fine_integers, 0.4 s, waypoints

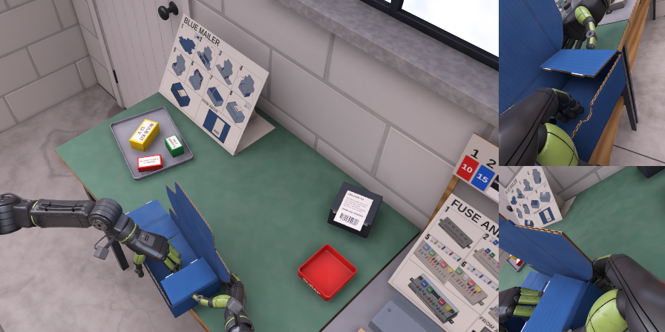R 507 -91 917, -25 91 -34, 96 18 -22, 75, tips 14 3 124, 21 92 125, 4 93 126, -12 92 121, -28 92 108. L 439 45 868, -14 -19 -97, -68 73 -5, 76, tips 15 -1 124, 21 -92 125, 4 -93 125, -13 -93 121, -28 -92 108. Base. Camera 236 -541 2012, 43 47 -77, 74 -67 0
50737,-9081,91665,-13813,-14217,-7046,7451,1441,291,12408,2085,9195,12504,415,9290,12557,-1220,9233,12125,-2776,9183,10831,43898,4455,86786,10594,-27386,1959,7618,1480,-126,12425,2062,-9235,12522,425,-9253,12504,-1250,-9324,12146,-2758,-9201,10787,0,0,0

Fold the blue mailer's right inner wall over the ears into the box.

50618,-8436,91629,-15164,-13556,-7373,8091,1486,-120,12408,2136,9318,12509,422,9370,12501,-1318,9464,12221,-2802,9539,10749,43573,4681,85690,10434,-27158,1461,7605,1399,-144,12425,2057,-9241,12518,353,-9206,12684,-1244,-9290,12150,-2752,-9220,10781,59,-51,-2
